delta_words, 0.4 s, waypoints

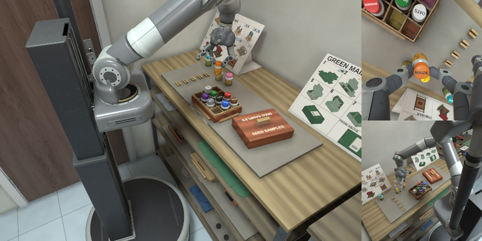R 172 608 1146, -8 99 6, -85 -11 51, 26, tips 0 -27 176, 30 103 173, 0 23 177, -30 104 172. Base. Camera 1633, -2 65 76, 100 3 0

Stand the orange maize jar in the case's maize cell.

R left 16 down 9 near 72 ccw 14 close 15t500511497i500496502m500484495r500493503 B500500500
